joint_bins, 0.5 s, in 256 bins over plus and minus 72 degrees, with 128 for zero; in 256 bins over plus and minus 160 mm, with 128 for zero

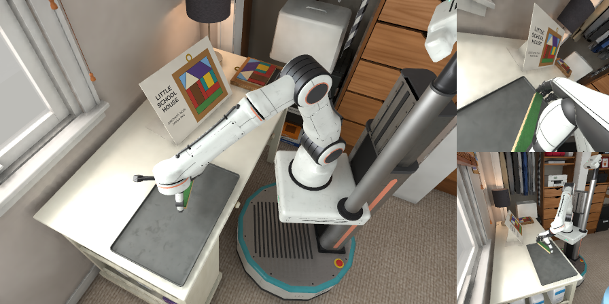R joints -27 21 103 -59 97 103, 527 104 854, -4 1 -100, -10 -99 -1, 136, tips 22 -30 167, 30 166 168, 6 165 170, -18 156 169, -40 153 142. Torso joints 404. Base. Camera 388 651 1760, 0 -61 -79, -100 -3 3

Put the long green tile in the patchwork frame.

144 107 156 128 113 130 255 127 128 127 128 128 128 129 128 128 128 128 128 128 128 128 128 128 128 128
